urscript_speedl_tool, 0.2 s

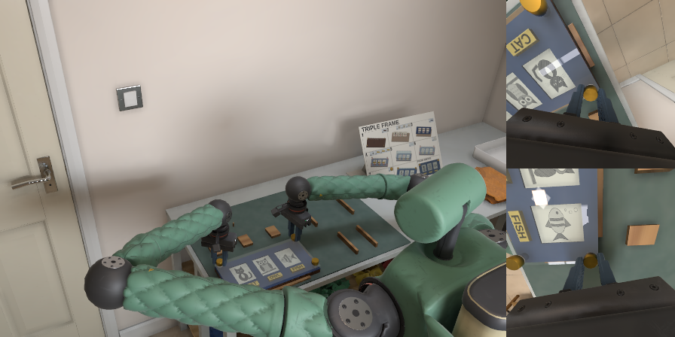R 168 1125 1328, 0 100 0, -61 0 79, 25. L -99 1128 1192, 0 100 0, -97 0 25, 25. Base. Camera 1188, 1 53 85, 100 -1 0

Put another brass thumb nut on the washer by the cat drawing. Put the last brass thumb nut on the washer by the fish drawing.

speedl(in_tool([0.003, -0.003, 0.001, 0.00, 0.00, -1.61]), a=5) # right
rq_move(162) # right
speedl(in_tool([0.000, 0.000, 0.002, 0.01, 0.00, -1.64]), a=5) # left
rq_move(163) # left
set_base([0.000, 0.000, 0.00])
